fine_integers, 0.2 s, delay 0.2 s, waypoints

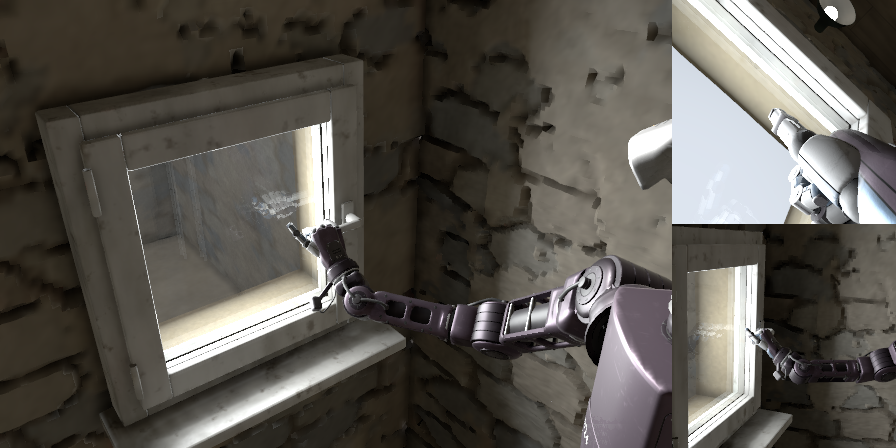R 586 -551 1287, 71 -70 -9, 6 -7 100, 0, tips 59 78 66, 18 32 50, 4 32 45, -10 32 43, -24 36 57. Camera 318 524 1898, 16 -87 -47, -99 -17 -2
58578,-55150,128689,15693,6562,6033,0,5867,7847,6561,1812,3151,5019,389,3232,4472,-1036,3209,4334,-2391,3620,5734

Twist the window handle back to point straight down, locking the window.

58930,-55946,128962,15942,6546,5856,0,5362,8105,6679,1890,3522,4939,394,3692,4539,-1042,3337,4133,-2424,3762,5559
